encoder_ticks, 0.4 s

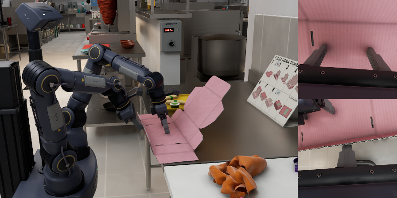R joints -33 -1 8 122 -36 46 59, 373 -63 864, 50 17 -85, 2 -98 -19, 0. L joints -28 31 4 89 -29 63 43, 495 38 817, 22 0 -97, 1 -100 0, 90. Torso joints 277. Base. Camera 293 -1349 1366, 9 95 -28, 99 -10 -2
1674,2042,2135,3431,1641,2571,2724,0,1735,2399,2090,3055,1717,2761,2540,90,277,0,0,2048

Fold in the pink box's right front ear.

1722,1947,2012,3471,1913,2556,2390,0,1741,2401,2089,3063,1720,2755,2537,90,277,0,0,2048
